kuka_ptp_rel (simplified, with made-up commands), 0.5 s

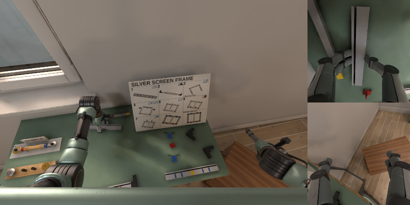R joints -47 60 126 -7 -64 -162, 337 -485 153, 50 -46 -73, -77 -63 -13, 126, tips 0 -75 146, 12 74 147, -12 74 147. L joints 13 7 75 6 -88 -4, 481 287 19, -1 0 -100, -100 4 1, 26, tips 0 20 145, 12 -22 146, -12 -22 146. Torso joints 871. Base. Head 0 56. Camera 123 -1 801, 56 0 -83, 0 -100 0

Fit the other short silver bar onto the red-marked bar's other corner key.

R: PTP_REL {A1 0.02, A2 -0.05, A3 -0.02, A4 0.00, A5 0.01, A6 -0.05}
L: PTP_REL {A1 -5.71, A2 1.40, A3 14.81, A4 1.57, A5 -8.45, A6 19.59}
L: GRIP(11.0)
L: SET_thumb({thumb_x 0.0, thumb_y -0.3, thumb_z 0.9})
